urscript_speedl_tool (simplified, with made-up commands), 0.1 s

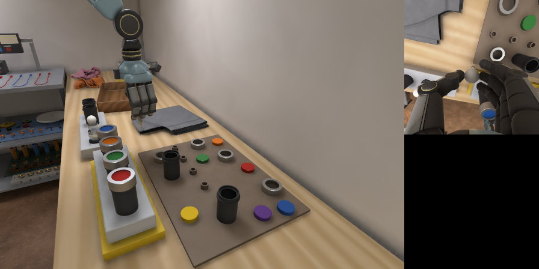R -222 303 761, 1 100 0, 62 0 -79, 31, tips 0 -28 176, 30 25 178, 0 27 179, -30 24 178. Camera 1279, 1 46 89, 100 -2 0

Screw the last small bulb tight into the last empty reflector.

speedl(in_tool([-0.113, -0.126, 0.012, 0.08, -0.01, -1.12]), a=5)
rq_move(228)
set_thumb([0.000, 0.000, 0.000])
set_index([0.000, 0.000, 0.000])
set_middle([0.000, 0.000, 0.000])
set_ring([0.000, 0.000, 0.000])
